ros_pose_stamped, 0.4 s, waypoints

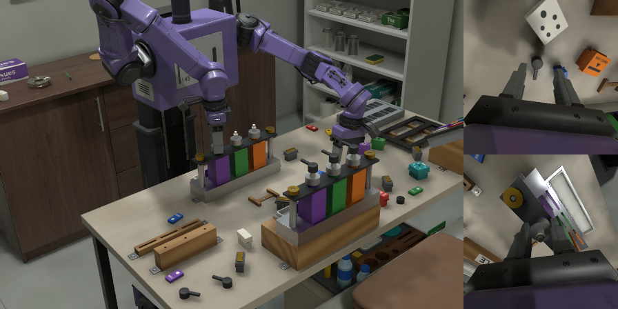R 385 -148 153, 0 0 -100, -86 52 1, 35. L 609 152 62, -3 -17 -98, -17 -97 18, 48. Base. Camera 1576 -1066 926, -68 56 -47, 65 76 -5
right_pose: {position: {x: 0.3853, y: -0.1480, z: 0.1529}, orientation: {x: 0.491, y: -0.871, z: -0.003, w: 0.001}}
right_gripper: {position: 0.0349}
left_pose: {position: {x: 0.6086, y: 0.1516, z: 0.0618}, orientation: {x: 0.992, y: -0.085, z: -0.009, w: 0.088}}
left_gripper: {position: 0.0483}
base: {forward: 0.0000, left: 0.0000, turn_left: 0.000}

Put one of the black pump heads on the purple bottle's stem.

right_pose: {position: {x: 0.3862, y: -0.1483, z: 0.1527}, orientation: {x: 0.029, y: -1.000, z: 0.000, w: 0.001}}
right_gripper: {position: 0.0000}
left_pose: {position: {x: 0.6087, y: 0.1515, z: 0.0621}, orientation: {x: 0.992, y: -0.085, z: -0.008, w: 0.088}}
